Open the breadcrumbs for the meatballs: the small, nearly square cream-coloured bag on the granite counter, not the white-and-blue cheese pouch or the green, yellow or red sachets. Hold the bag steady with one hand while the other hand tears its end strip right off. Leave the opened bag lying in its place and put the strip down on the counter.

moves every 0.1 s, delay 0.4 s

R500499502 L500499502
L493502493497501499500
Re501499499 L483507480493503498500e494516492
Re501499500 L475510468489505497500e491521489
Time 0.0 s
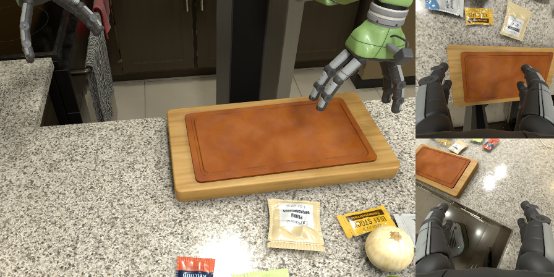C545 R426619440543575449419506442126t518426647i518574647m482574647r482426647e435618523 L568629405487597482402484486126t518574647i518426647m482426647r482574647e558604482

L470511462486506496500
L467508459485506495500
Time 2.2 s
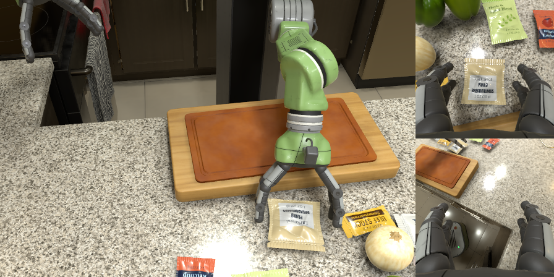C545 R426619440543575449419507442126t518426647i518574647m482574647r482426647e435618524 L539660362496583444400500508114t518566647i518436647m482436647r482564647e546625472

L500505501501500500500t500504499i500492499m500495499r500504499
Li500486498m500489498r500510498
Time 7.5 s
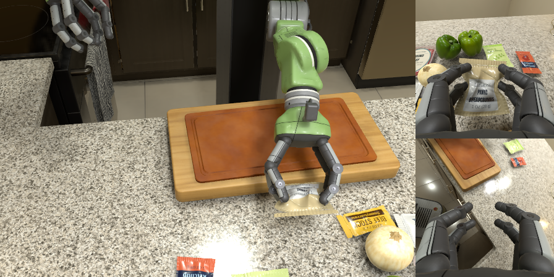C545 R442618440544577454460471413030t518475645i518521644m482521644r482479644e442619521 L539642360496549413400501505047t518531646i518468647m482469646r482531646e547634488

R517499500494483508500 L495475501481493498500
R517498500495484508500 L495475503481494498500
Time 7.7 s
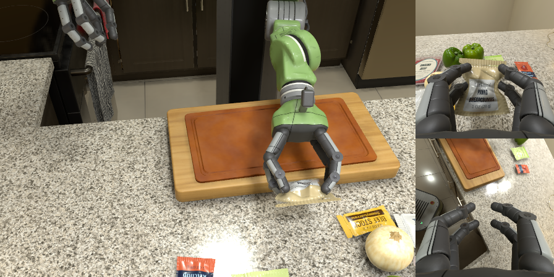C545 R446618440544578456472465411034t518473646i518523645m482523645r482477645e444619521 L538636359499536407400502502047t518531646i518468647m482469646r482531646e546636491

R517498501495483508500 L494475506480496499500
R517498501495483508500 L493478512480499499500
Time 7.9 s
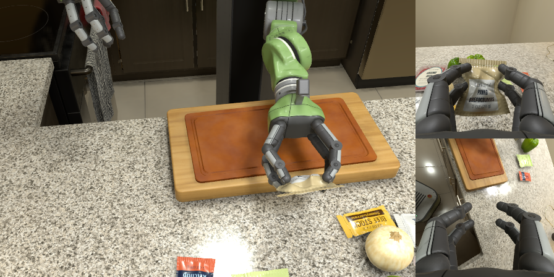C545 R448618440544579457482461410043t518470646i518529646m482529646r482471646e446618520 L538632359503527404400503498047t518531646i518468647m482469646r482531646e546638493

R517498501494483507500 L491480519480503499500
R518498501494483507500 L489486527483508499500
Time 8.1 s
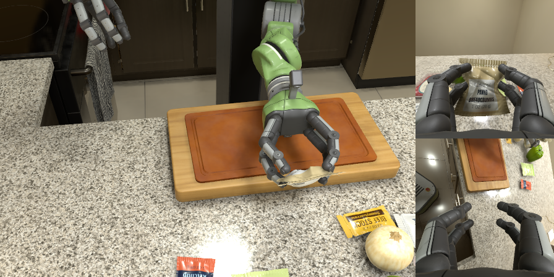C545 R452617439545580459495457410045t518469647i518530646m482530646r482470646e447618519 L537627359508514401400503493047t518531646i518468647m482469646r482531646e545639494

R517498501495483507500 L488492533487513498500
R516498501495483506500 L489498535491516498500m500500501r500499500
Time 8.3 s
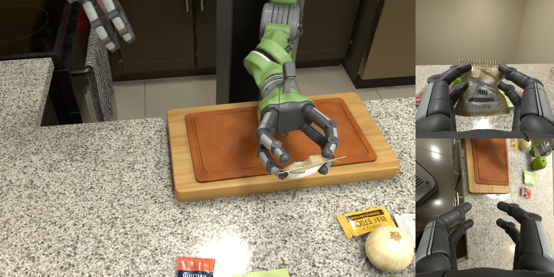C545 R456617439545581462512453413046t518469647i518530646m482530646r482470646e449616518 L536620360512497401401503488047t518531646i518468647m482469646r482531647e544641495

R515498501495483506500 L491503534494518498500
R515498501496484505500 L492506533497518497500
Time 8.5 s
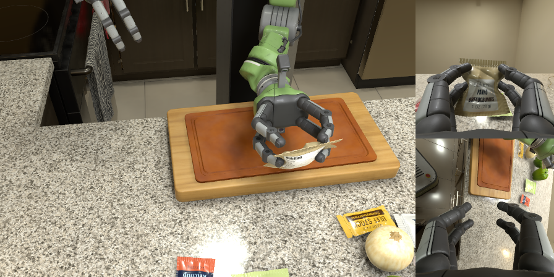C545 R460617439545582464525450417046t518469647i518530646m482530646r482470646e451615517 L534616363511484402401503489047t518531646i518468647m482469646r482531647e545643498

R516498500496484505500 L492507534498518497500m500501500
R517498500495483505500 L491508536499519497500
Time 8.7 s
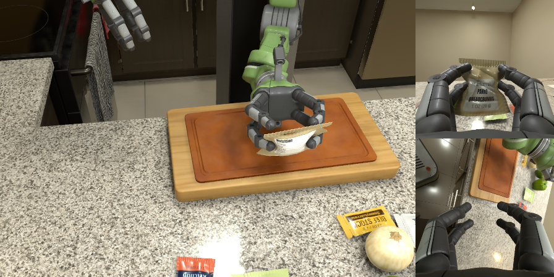C545 R463617439545583466534449421046t518469647i518530646m482530646r482470646e453614517 L532614367505476403400503494047t518531646i518468647m482469646r482531647e546645504

R516498500495482506500 L491508536500520498500m500501499
R516498501495482505500 L492509536500520497500
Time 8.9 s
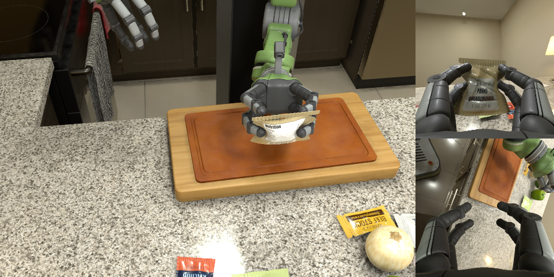C545 R467617439545584469548448429046t518469647i518530646m482530646r482470646e454612516 L528615376490471405401505509047t518531646i518468647m482468647r482531647e548647511

R517498501495482505500e509485499 L492510535500520497500m500501499r500499500e498498510
R517498500495482504500 L491510535500520497500
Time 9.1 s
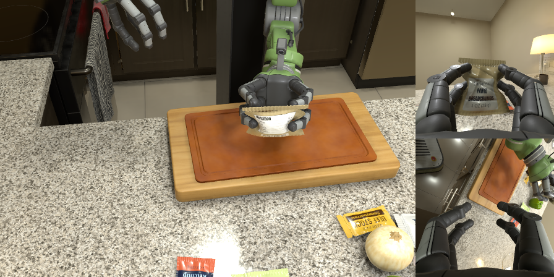C545 R470617439546585472558448437046t518469647i518530646m482530646r482470646e456610516 L526617383477471407403508521047t518531646i518468647m482468647r482531647e549648517

R517498500495481504500 L491510535500520497500
R517498500495481504500 L491510535500520498500m500501500
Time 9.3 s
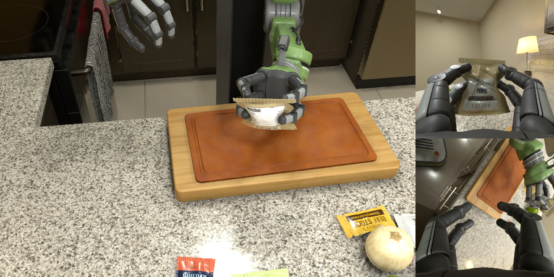C545 R473617438546585474565448444046t518469647i518530646m482530646r482470646e458608515 L524618388467471410405509531047t518531646i518468647m482468647r482531647e549648522

R516498500496482504500 L491510534500520498500r500499500
R516498500496482503500 L491510534500520497500
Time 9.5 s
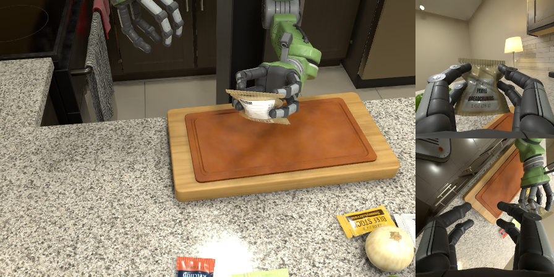C545 R477616438546586478575449458046t518469647i518530646m482530646r482470646e460606515 L521621397451473417413511547047t518531646i518468647m482468647r482531647e548647526

R517498501496481503500 L491510534500520497500
R517498501495481503500 L491510534500520497500
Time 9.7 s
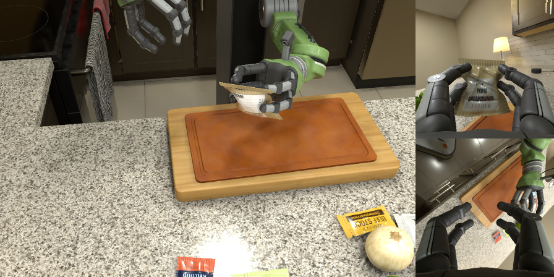C545 R481616438546587481582450470046t518469647i518530646m482530646r482470646e461603514 L519624404440475424420513559047t518531646i518468647m482468646r482531647e547647528

R517498501495481502500 L491509534500521497500
R516498500496481502500 L490509534500521497500
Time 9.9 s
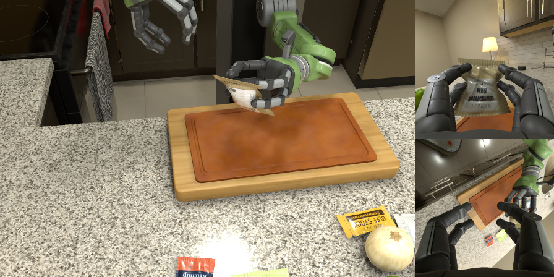C545 R484616438546588485586452483046t518469647i518530646m482530646r482470646e463600513 L516626412430476433429514569047t518531646i518468647m482468646r482531647e546647529

R516498500496481502500 L490509533500520497500m500502500
R514498500496484502500 L491508529500518498500
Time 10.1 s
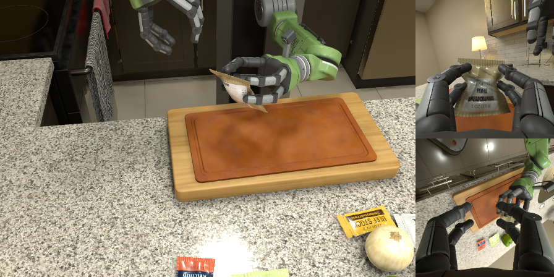C545 R487616438546588489589454496046t518469647i518530646m482530646r482470646e465598512 L514629419421478443440515578047t518531646i518468647m482468647r482532647e545647529

R509499501498491501500 L495503518500511499500
hold
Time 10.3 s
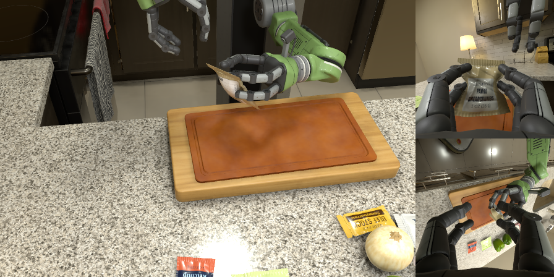C545 R491616438545589492589455509046t518469647i518530646m482530646r482470646e467596511 L512631426413481455452516586047t518531646i518468647m482468647r482532647e544647528

Lm500501500r500499500
R499499502499500500500 L500498501
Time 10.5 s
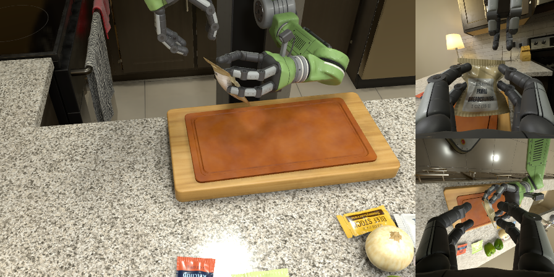C545 R494615438545589496587457522046t518469647i518530646m482530646r482470646e468593510 L509634433407483467464516592047t518531646i518468647m482468647r482532647e545647527

hold
R500499502
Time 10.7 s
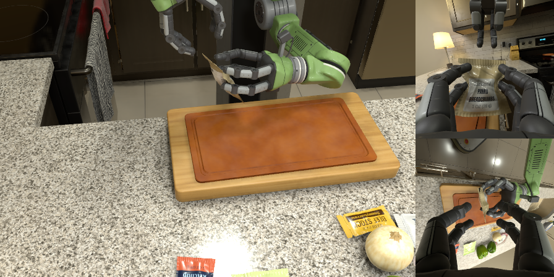C545 R497615437544590498586458530046t518469647i518530646m482530646r482470646e470591509 L508636437404484475473516595047t518531646i518468647m482469647r482532647e545647526

Lm500500499
hold
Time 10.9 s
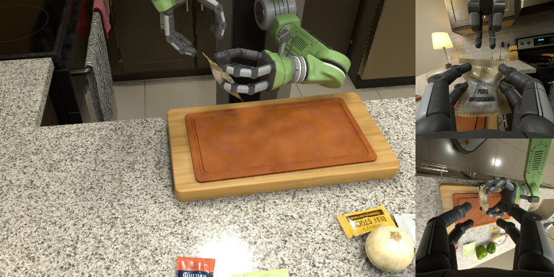C545 R497615437544590498586458530046t518469647i518530646m482530646r482470646e470591509 L508635437404484476473516595047t518531646i518468647m482469647r482532647e545647526

L500498502
Lr500499499
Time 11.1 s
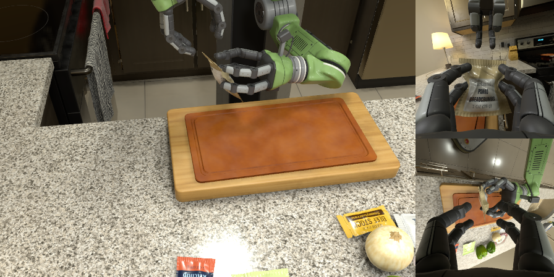C545 R497615437544590497586459531046t518469647i518530646m482530646r482470646e470591509 L508635437404484476474516595047t518531646i518468647m482469647r482532647e545647526

L500498502m500500501
hold
hold
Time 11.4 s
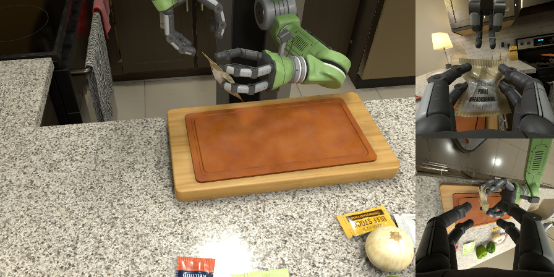C545 R497615437544590497586459531046t518469647i518530646m482530646r482470646e470591509 L508635437404484476473516595047t518531646i518468647m482469646r482532647e545647526

Lr500499500
Lm500501500
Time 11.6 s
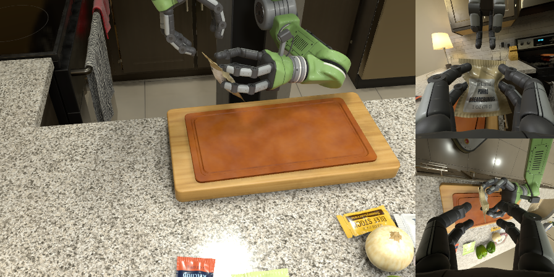C545 R497615437544590497586459531046t518469647i518530646m482530646r482470646e470591509 L508635437404484476473516595047t518531646i518468647m482469646r482532647e545647526

L499499502
R500501502t500503500i500498500m500498500r500502500
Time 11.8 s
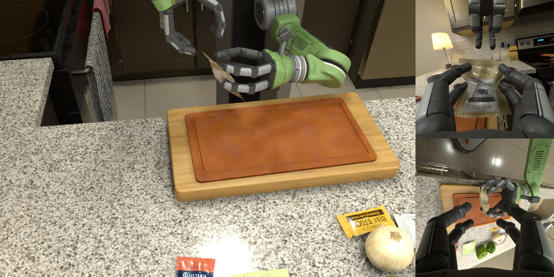C545 R497615437544590497586459531046t518469647i518530646m482530646r482470646e470591509 L508635437404484476473516595047t518531646i518468647m482468646r482532646e545647526

R501510501499501499500t500505500i500495500m500495500r500505500
R503521501497501499500t500505500 Lm500502500
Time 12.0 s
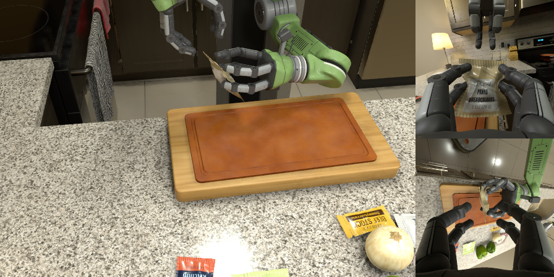C545 R497615437544590497586459531046t518469647i518530646m482530646r482470646e470591509 L508635437404484476473516595047t518531646i518468647m482468647r482532646e545647526

R505524501497501499500t500505500i500496500m500495500r500504500 Lr500499501
R506520501t500505500i500496500m500496500r500504500
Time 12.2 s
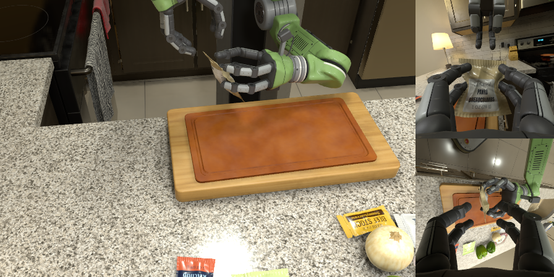C545 R497615437544590497586459531046t518469647i518530646m482530646r482470646e470591509 L508635437404484476473516595047t518531646i518468647m482468647r482532646e545647526

R507516500t500505500i500496500m500496500r500504500
R506513500t500505500i500496500m500496500r500504500
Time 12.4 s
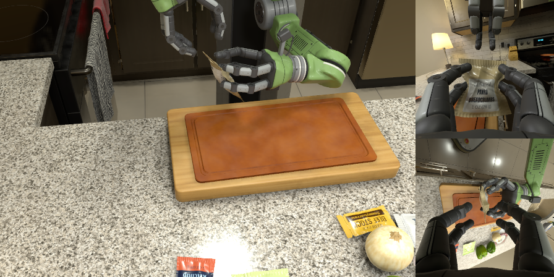C545 R497617437545589497586458530042t518471647i518529646m482529646r482471646e470593510 L508635437404484476473516595047t518531646i518468647m482468647r482532646e545647526

R504507501t500505500i500496500m500496500r500504500
R501502502t500505500i500496500m500496500r500504500 Lm500500499
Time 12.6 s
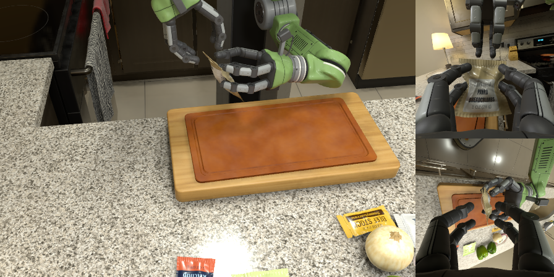C545 R498622437545589495586459531036t518474647i518526646m482526646r482474646e470599511 L508635437404484476473516595047t518531646i518468647m482469647r482532646e545647526

Rt500505500i500496500m500496500r500504500 Lr500498499
Rt500505500i500496500m500496500r500504500
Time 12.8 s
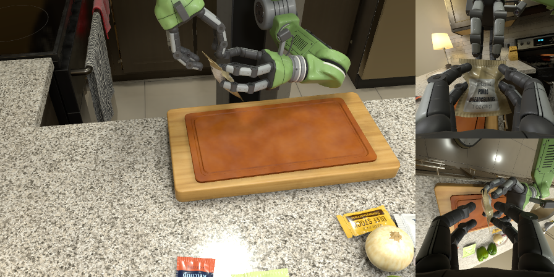C545 R499625437545589494586458531032t518477647i518525646m482524646r482476646e471601511 L508635437404484476473516595047t518531646i518468647m482469647r482532647e545647526

Rt500505500i500496500m500496500r500504500
Rt500505500i500496500m500496500r500504500
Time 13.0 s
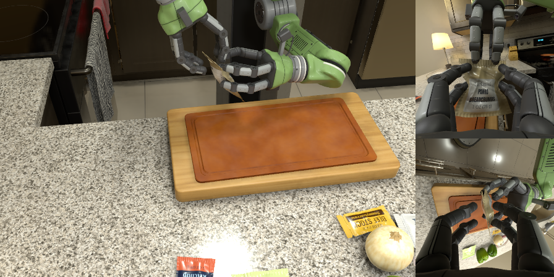C545 R500628437545589494586458531025t518481647i518522646m482521646r482478646e471602511 L508635437404484476473516595047t518531646i518468647m482469647r482532647e545647526

Rt500505500i500496500m500496500r500504500
Rt500505500i500496500m500496500r500504500 Lm500501500
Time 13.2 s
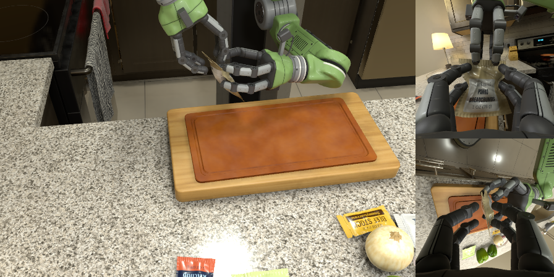C545 R500628437545589494586458531020t518484647i518519646m482519646r482481646e471603511 L508635437404484476473516595047t518531646i518468647m482469646r482532647e545647526

Rt500505500i500496500m500496500r500504500 Lm500501501
Rt500505500i500496500m500496500r500504500
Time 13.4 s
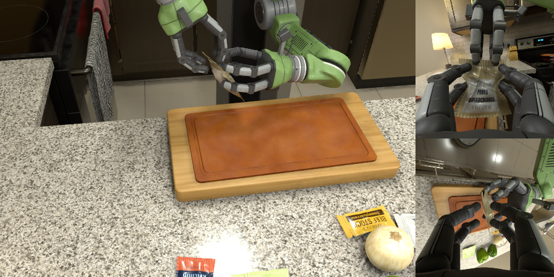C545 R500628437545589494586458531015t518487647i518517646m482517646r482483646e471603511 L508635437404484476473516595047t518531646i518468647m482468646r482531646e545647526

Rt500503500i500496500m500500501r500504500
Rt500499500i500496500m500501500r500504500 Lm500501500
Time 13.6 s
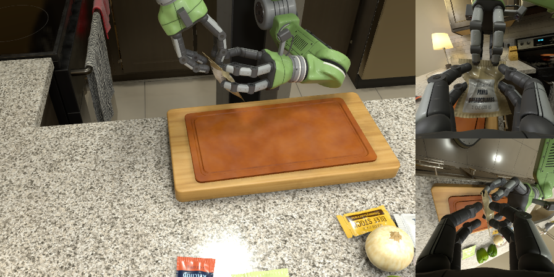C545 R500628437545589494586458531011t518489647i518515646m482515646r482485646e471603511 L508635437404484476473516595047t518531646i518468647m482468646r482531646e545647526

Ri500495500r500504500
Ri500495500r500505500
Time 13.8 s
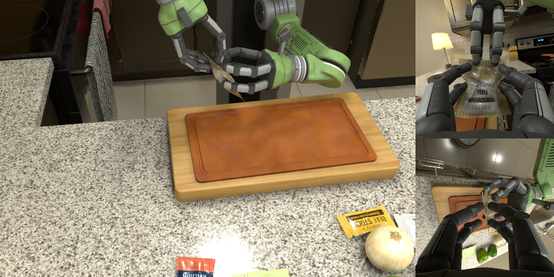C545 R500628437545589494586458531005t518492647i518513646m482513646r482487646e471603511 L508635437404484476473516595047t518531646i518468647m482468646r482531646e545647526

Ri500499500r500505500
R499498502i500501500r500505500
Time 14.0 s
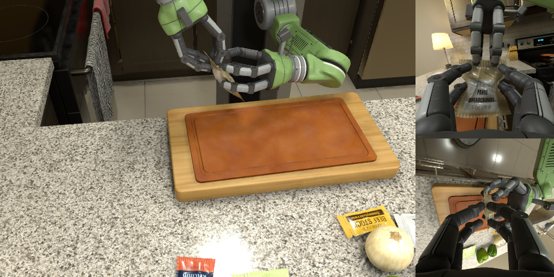C545 R500628437545589494586458531000t518494647i518511646m482512647r482489646e471603511 L508635437404484476473516595047t518531646i518468647m482468647r482531646e545647526

R498495502r500505500
R496492502t500508496i500489495m500490496r500509496 Lr500499500
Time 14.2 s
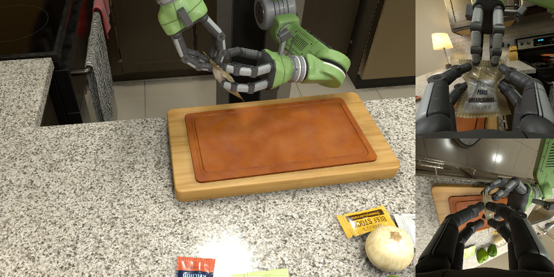C545 R500628437545589494586458531000t518493647i518509647m482513647r482491646e471603511 L508635437404484476473516595047t518531646i518468647m482468647r482531646e545647526

R495490502t500520489i500472484m500473486r500524484
R494489502t500529481i500459470m500459473r500536470 Lr500500501
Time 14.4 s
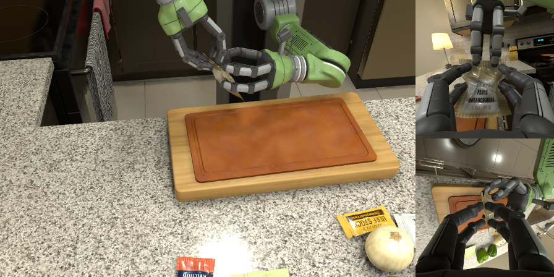C545 R500628437545589494586458531000t518492647i518507647m482513647r482494647e471603511 L508635437404484476473516595047t518531646i518468647m482469647r482531646e545647526

R493487502t500531478i500458466m500458469r500539466
R493484503499500500500t500530479m500459470r500538467 Lm500501499r500499500
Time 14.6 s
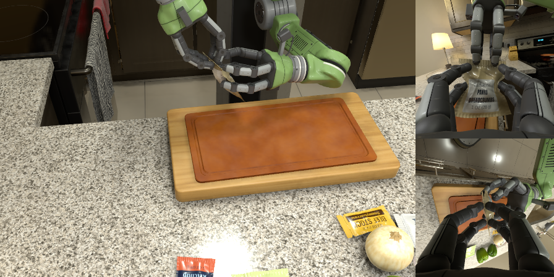C545 R500627437545589494586458531001t518492647i518509647m482514647r482497647e471602511 L508635437404484476473516595047t518531646i518468647m482469647r482531646e545647526

R493487504t500529480i500458467m500460471 L500499502
R495489503
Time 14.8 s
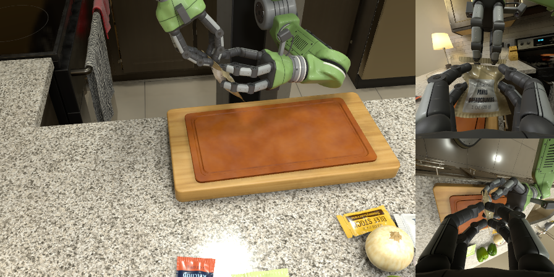C545 R499626437545589494586458531000t518494646i518507646m482511646r482499646e471601511 L508635437404484476473516595047t518531646i518468647m482469647r482531646e545647526

Rr500537469
hold
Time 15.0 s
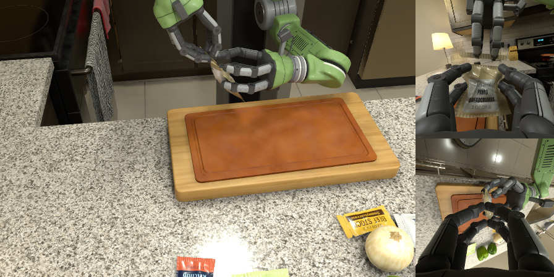C545 R498623437545589494586458531000t518495645i518506646m482510645r482499645e470600511 L508635437404484476473516595047t518531646i518468647m482469647r482532647e545647526

Lr500499499
Lm500500501
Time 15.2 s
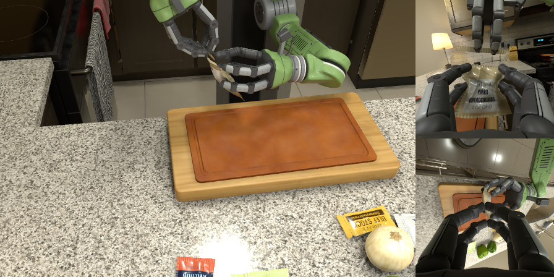C545 R496620437545589494586459531000t518496645i518506646m482510645r482499645e469598511 L508635438404484476473516595047t518531646i518468647m482469646r482532647e545647526

hold
R498500501499499501500 L501499498501499499500
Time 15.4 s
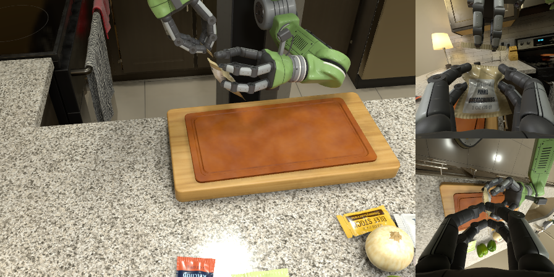C545 R496619437545589494586459531000t518496645i518506646m482510645r482500645e469597511 L508635437404484476473516595047t518531646i518468647m482469646r482532647e545647526

R491504498496495505500 L506500487505493497500
R485508496494492509500 L510500477508488495500m500501499
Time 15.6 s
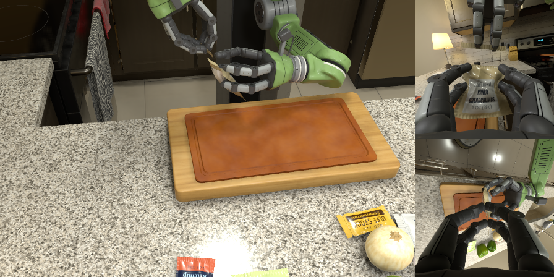C545 R496619437545589494586459531000t518496645i518506646m482510645r482500645e469597511 L508635437404484476473516595047t518531646i518468647m482469646r482532647e545647526

R483510495492491512500 L512501472510485494500r500499500
R483510496492490512500t501528481i500457466 L513501472510485494500
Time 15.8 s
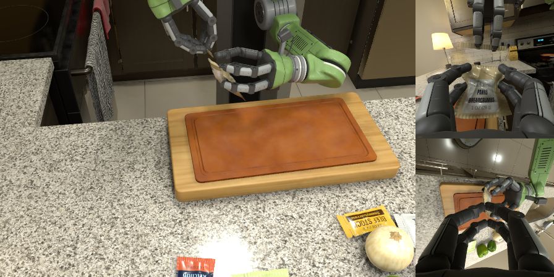C545 R496619437545589494586459531000t518496645i518506646m482510645r482500645e469597511 L508635437404484476473516595047t518531646i518468647m482468647r482531646e545647526

R482509496492490512500 L513501472510485494500
R482510496492490512500 L513500472510485494500
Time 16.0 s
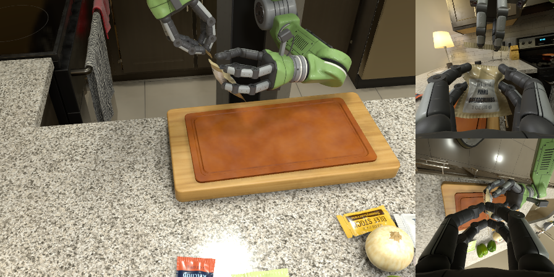C545 R494620437543590493586461534000t518496645i518506646m482510645r482500645e469597511 L509635435405486472470514595047t518531646i518468647m482468647r482531646e545647526

R483510495492490512500 L512500471511484494500
R483510495492490512500 L512500471511484494500
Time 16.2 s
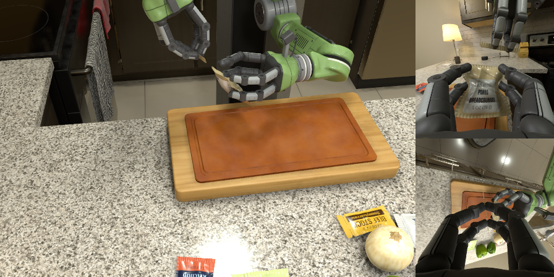C545 R491622435536593491586470541000t518496645i518506646m482510645r482500645e469597511 L511635429408492462462509592047t518531646i518468647m482468646r482531646e545647525

R482510496492490512500 L512500471510484493500r500499501
R482510496492490511500 L512500471510484493500m500501500
